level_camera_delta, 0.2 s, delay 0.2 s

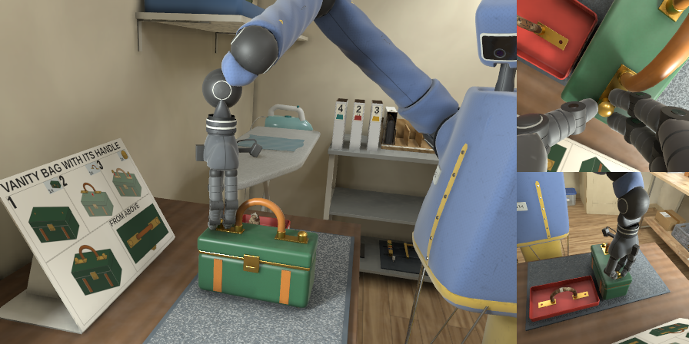R -67 335 833, 0 100 -1, 24 -1 -97, 11, tips 0 -17 177, 15 16 178, -15 16 179. Camera 496, 1 27 96, 100 -5 0

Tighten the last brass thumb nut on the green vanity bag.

R501500500500516500489t500511495i500493497m500492496
